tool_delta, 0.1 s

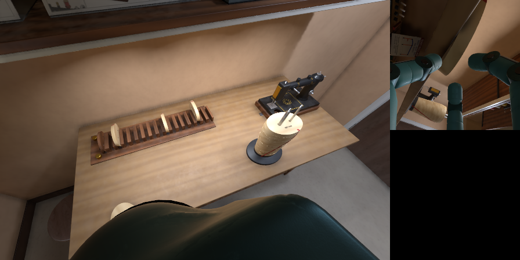R -283 787 -29, 2 5 100, 0 -100 5, 36, tips 0 -26 152, 23 13 152, -23 13 153. Base. Head -36 54. Camera 801, 0 81 59, 100 0 0

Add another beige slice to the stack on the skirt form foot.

R496499503494504499499i500500500m500500500 B500500500
